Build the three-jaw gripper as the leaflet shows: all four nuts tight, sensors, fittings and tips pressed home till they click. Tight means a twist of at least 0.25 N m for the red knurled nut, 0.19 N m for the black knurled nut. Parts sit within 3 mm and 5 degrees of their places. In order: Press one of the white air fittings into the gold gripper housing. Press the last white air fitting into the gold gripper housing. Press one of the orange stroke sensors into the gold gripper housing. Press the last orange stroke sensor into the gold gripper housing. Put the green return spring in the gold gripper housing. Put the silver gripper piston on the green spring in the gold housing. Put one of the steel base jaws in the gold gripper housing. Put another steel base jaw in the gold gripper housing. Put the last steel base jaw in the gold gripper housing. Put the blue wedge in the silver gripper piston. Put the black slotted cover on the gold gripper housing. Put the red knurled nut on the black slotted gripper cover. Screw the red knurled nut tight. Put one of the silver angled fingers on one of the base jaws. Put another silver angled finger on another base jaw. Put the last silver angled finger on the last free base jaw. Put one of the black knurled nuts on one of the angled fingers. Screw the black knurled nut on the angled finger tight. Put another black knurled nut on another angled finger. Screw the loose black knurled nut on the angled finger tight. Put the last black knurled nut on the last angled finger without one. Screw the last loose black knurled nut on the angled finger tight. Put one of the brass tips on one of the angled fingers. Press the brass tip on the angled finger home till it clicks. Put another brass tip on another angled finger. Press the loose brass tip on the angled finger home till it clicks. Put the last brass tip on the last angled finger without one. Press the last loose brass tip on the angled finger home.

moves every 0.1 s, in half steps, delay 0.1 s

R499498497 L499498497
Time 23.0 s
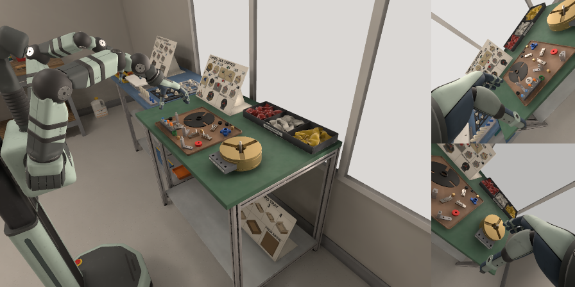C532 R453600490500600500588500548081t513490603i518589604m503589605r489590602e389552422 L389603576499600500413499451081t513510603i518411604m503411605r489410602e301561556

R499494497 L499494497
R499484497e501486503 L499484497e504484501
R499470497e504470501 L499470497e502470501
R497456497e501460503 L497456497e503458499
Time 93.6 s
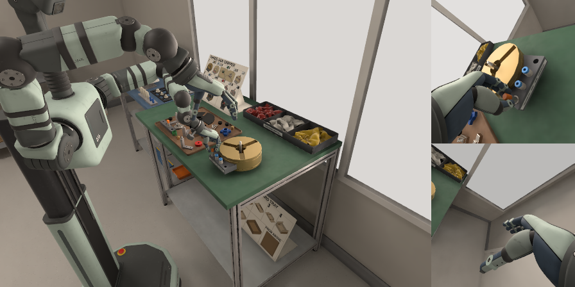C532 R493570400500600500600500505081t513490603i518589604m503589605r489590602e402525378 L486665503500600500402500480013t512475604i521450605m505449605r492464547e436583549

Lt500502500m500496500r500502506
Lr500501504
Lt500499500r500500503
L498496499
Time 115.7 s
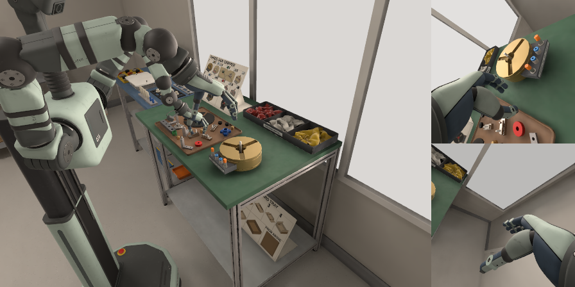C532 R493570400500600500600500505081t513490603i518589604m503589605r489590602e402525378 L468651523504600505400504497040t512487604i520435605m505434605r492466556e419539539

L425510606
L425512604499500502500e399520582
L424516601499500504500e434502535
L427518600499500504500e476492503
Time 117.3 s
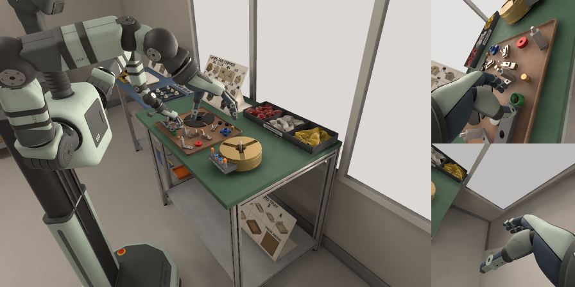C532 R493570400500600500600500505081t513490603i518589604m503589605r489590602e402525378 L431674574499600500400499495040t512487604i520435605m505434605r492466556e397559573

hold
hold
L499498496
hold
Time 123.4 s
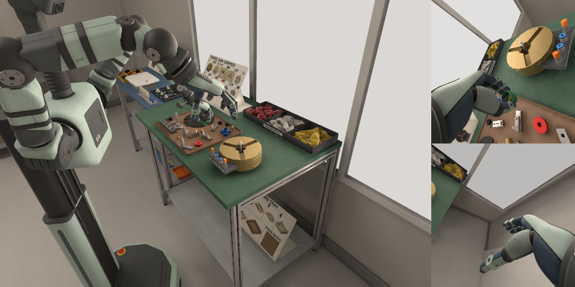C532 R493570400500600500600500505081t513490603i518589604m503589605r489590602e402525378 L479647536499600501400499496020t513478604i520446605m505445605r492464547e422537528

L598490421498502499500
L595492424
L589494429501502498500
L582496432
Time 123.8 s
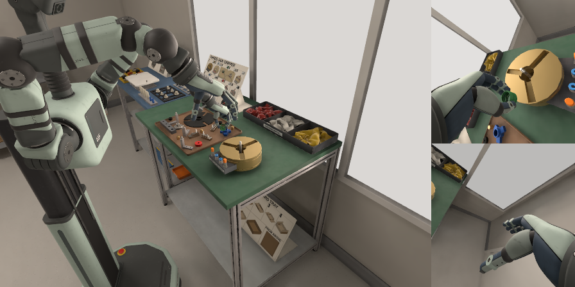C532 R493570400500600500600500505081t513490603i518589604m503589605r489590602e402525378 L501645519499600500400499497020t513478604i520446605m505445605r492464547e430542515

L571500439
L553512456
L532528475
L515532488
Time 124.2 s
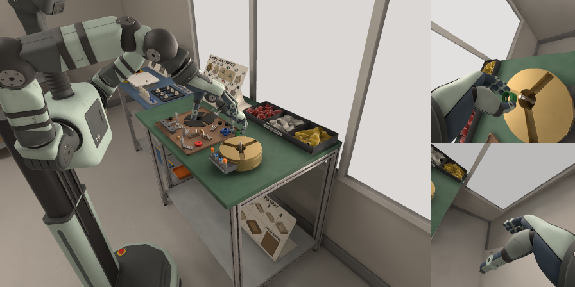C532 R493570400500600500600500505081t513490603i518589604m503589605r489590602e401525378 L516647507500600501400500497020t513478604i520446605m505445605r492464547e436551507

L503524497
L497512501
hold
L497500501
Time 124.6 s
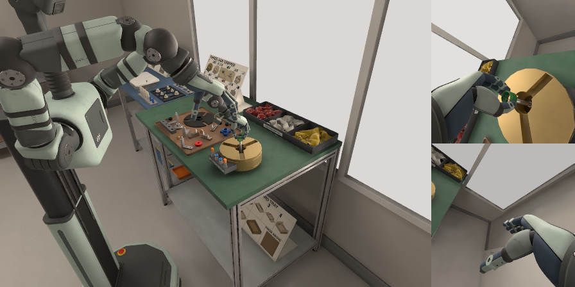C532 R493570400500600500600500505081t513490603i518589604m503589605r489590602e401525378 L517652506500600501400500497020t513478604i520446605m505445605r492464547e439556506

hold
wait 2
L497498503
L496498505
L496498505t499490497m500507497
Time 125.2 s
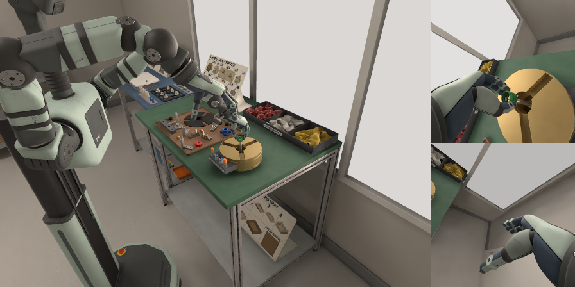C532 R493570400500600500600500505081t513490603i518589604m503589605r489590602e401525378 L517652506500600501400500498020t513478604i520446605m505445605r492464547e439556506

hold
hold
hold
L498504499
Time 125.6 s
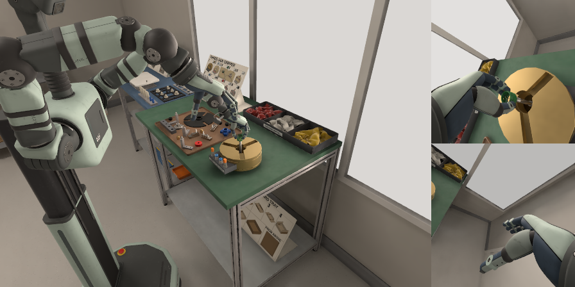C532 R493570400500600500600500505081t513490603i518589604m503589605r489590602e401525378 L517652507500600501400500498020t512478604i520446605m505445605r492464547e439556507

L499510497
L499518497
L499524497
L498528499
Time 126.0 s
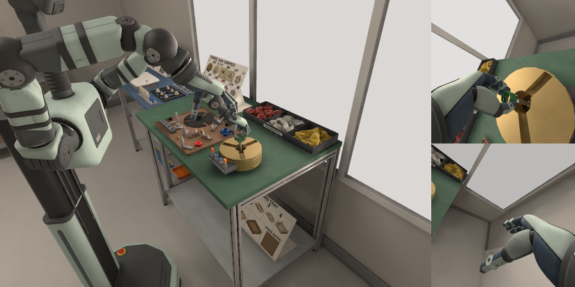C532 R493570400500600500600500505081t513490603i518589604m503589605r489590602e401525378 L517654507500600501400500498020t512478604i520446605m505445605r492464547e440557506

L497530501
L497530501t501489498
L497526501
L497520501
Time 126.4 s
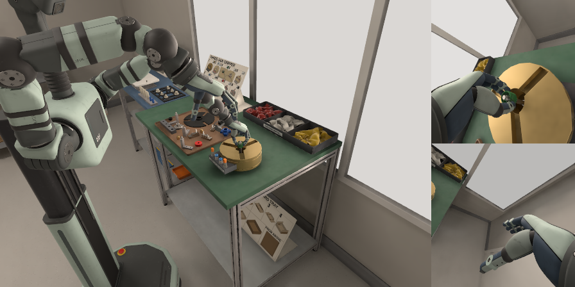C532 R493570400500600500600500505081t513490603i518589604m503589605r489590602e401525378 L517661506500600501400500498020t512478604i520446605m505445605r492464547e442562506

L497514501
hold
hold
hold
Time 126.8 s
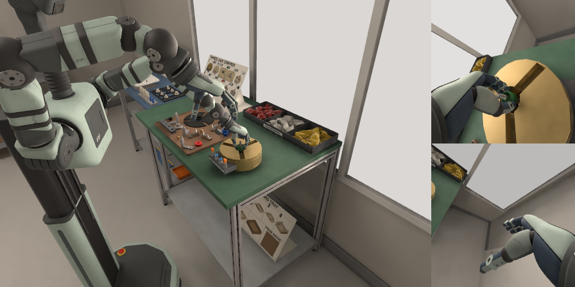C532 R493570400500600500600500505081t513490603i518589604m503589605r489590602e401525378 L517665506500600501400500498020t513478605i520446605m505445605r492464547e443565506

Lt500494499i499502500m500503499
Lt500500499i500501500m500501500
Lt500501500i500499500m500499500
L497496501
Lt500501500i500498500m500499500
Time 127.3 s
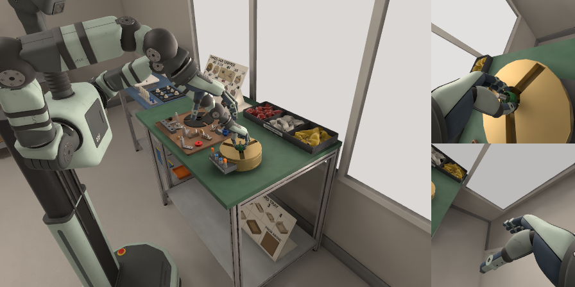C532 R493570400500600500600500505081t513490603i518589604m503589605r489590602e401525378 L517665506500600501400500498022t512480604i520446605m505444605r492464547e443565506

Li500498500m500499500
Lt500505500i500495500m500495500
Li500493500m500494500r500501504
Lt500503500
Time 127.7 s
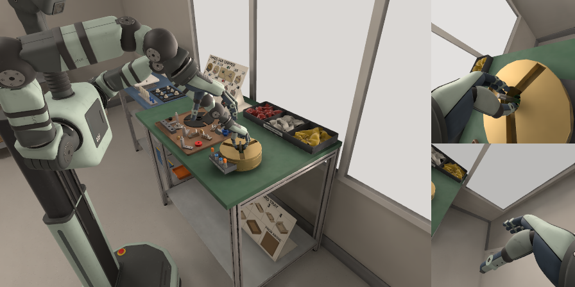C532 R493570400500600500600500505081t513490603i518589604m503589605r489590602e401525378 L517664506500600501400500498030t512483604i520441605m505440605r492464548e443564506

Lr500501505
Li500496500r500501504
Lr500501504
Lt501502500i500496500
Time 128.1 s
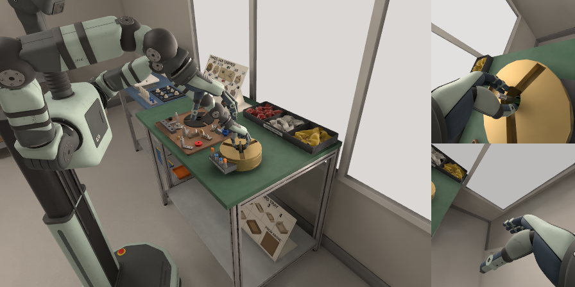C532 R493570400500600500600500505081t513490603i518589604m503589605r489590602e401525378 L517664506500600501400500498032t512483604i520439605m505438605r492466553e443564507

L498496499
L498490499i500496500
L497484501
L497478501i500500501
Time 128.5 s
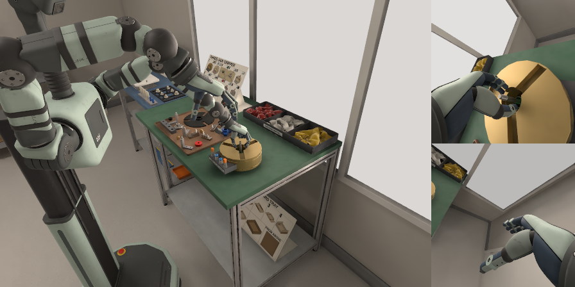C532 R493570400500600500600500505081t513490603i518589604m503589605r489590602e402525378 L517663506500600501400500498035t513484604i520436605m505438605r492466555e443564506

L496470501t499500500i500502500
L495458503i500502500
L494448506
L477450524t500499500
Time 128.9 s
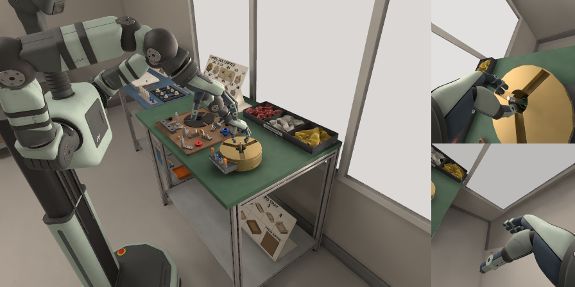C532 R493570400500600500600500505081t513490603i518589604m503589605r489590602e401525378 L517656507501600501400501498035t512485604i520437605m505438605r492466555e441559506

L454460550500498500500
L431476574500494500500
L417490590500494500500
L411498597500494500500
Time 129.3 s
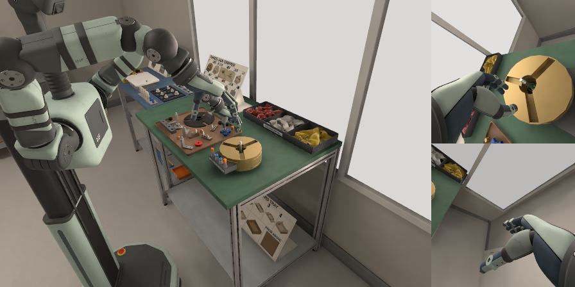C532 R493570400500600500600500505081t513490603i518589604m503589605r489590602e401525378 L506649518501600501400501495034t512484604i520437605m505438605r492466555e435548511

L409502596499494502500
L411504595499494502500
L411506597500494500500
L409508594500494500500
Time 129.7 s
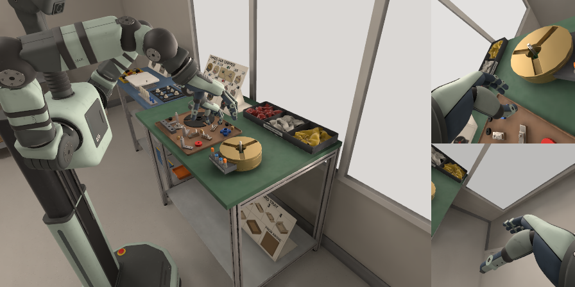C532 R493570400500600500600500505081t513490603i518589604m503589605r489590602e402525378 L486649539500600501400500490034t512484604i520437605m505438605r492466555e428542525

L409508594500492500500
L409510596500492500500
L411514597499494502500
L411518595499494502500
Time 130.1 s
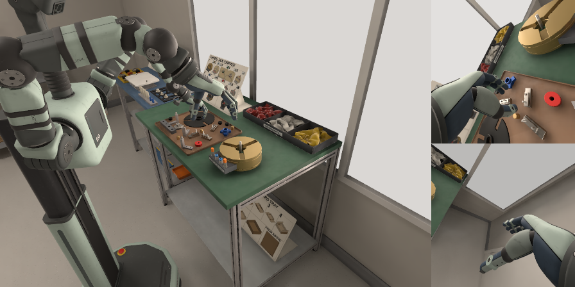C532 R493570400500600500600500505081t513490603i518589604m503589605r489590602e402525378 L466652560500600500401500485034t512484604i520437605m505438605r492466555e418540541

L412518593500494500500
L410520592500494500500
L413522589500494500500
L423530580500494500500
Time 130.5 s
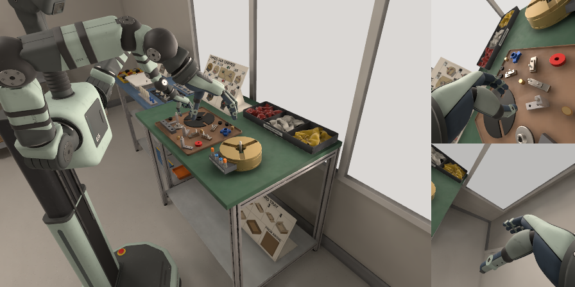C532 R493570401500600500600500505081t513490603i518589604m503589605r489590602e402525378 L447656580499600500402499480034t512484604i520437605m505438605r492466555e407544557

L439544562
L458550543502496501500
L475552523
L489542507
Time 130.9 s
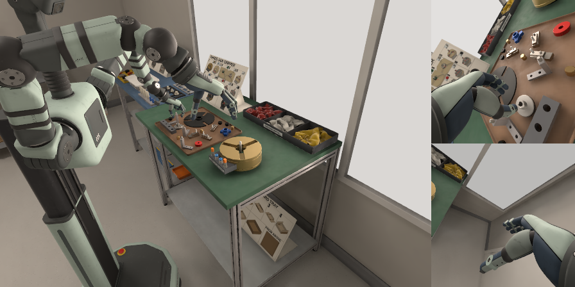C532 R493570401500600500600500505081t513490603i518589604m503589605r489590602e402525378 L435666592499600500403499477034t512484604i520437605m505438605r492466555e400553568

L496526501
L498514499
hold
hold
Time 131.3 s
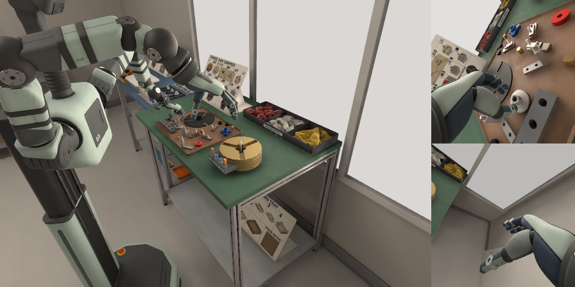C532 R493570401500600500600500505081t513490603i518589604m503589605r489590602e402525378 L434672593499600500403499477034t512484604i520437605m505438605r492466555e399559572

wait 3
L497498495
L498496493
L499496496
hold
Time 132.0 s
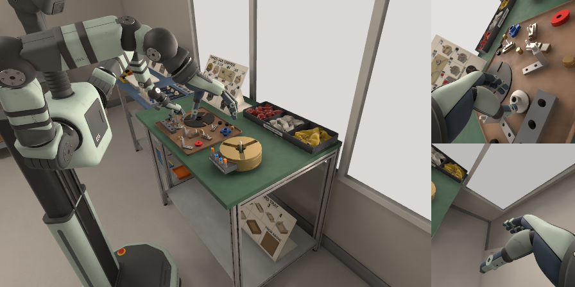C532 R493570401500600500600500505081t513490603i518589604m503589605r489590602e402525378 L434672593499600500403499477034t512484604i520437605m505438605r492466555e400559572

hold
L497504497
L496512499
L496518499
L498522499
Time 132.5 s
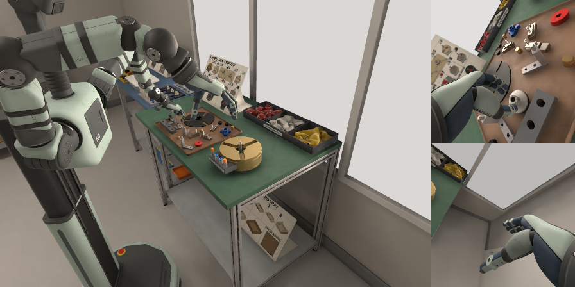C532 R493570401500600500600500505081t513490603i518589604m503589605r489590602e402525378 L434674593499600500403499477034t512484604i520437605m505438605r492466555e399561573

L498518499
L497514497
hold
L499500497
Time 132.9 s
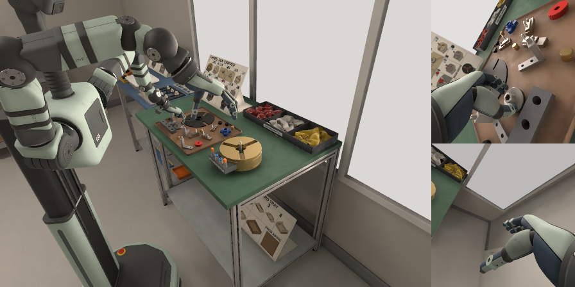C532 R493570401500600500600500505081t513490603i518589604m503589605r489590602e402525378 L434678593499600500403499477034t512484604i520437605m505438605r492466555e399564575

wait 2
Lt500499500i500501500m500501500
Lt500495500i500505500m500505500
hold
Li500505500m500505500
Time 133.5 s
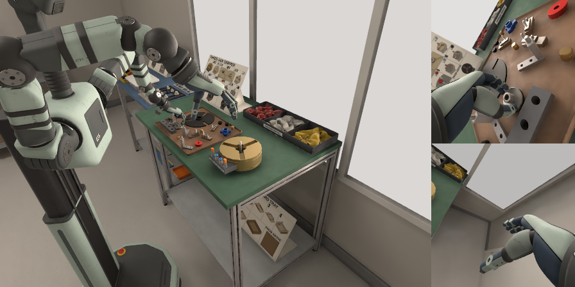C532 R493570401500600500600500505081t513490603i518589604m503589605r489590602e402525378 L434678593499600500403499477031t512483604i520439605m505439605r492466555e399565575

Lt500496500i500505500m500505500
Lt500496500i500505500m500505500
Lt500496500i500505500m500505500
Lt500496500i500505500m500505500
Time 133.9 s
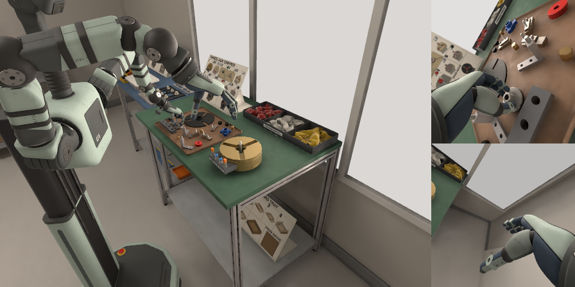C532 R493570401500600500600500505081t513490603i518589604m503589605r489590602e402525378 L434678593499600500403499477020t513478604i520445605m505445605r492466555e399565575

Lt500496500i500505500m500505500
Lt500501500i500505500m501500500
Lt500497499i500501499m500502499
Lt501491498i499503499m500504498r500500499
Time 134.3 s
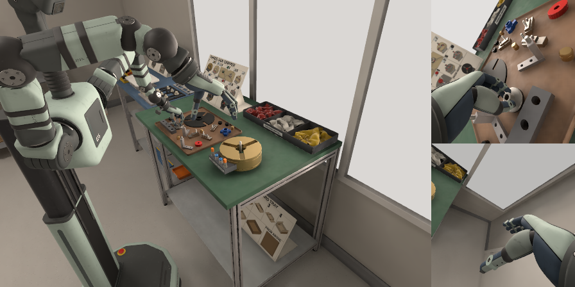C532 R493570401500600500600500505081t513490603i518589604m503589605r489590602e402525378 L434678593499600500403499477014t513476605i520450606m505449606r492466555e399564575

Lt501485496i499504498m500506497r500500497
Lt501489497i499504499m500505498
Li499505498m500506498
Lt501490497r500500498
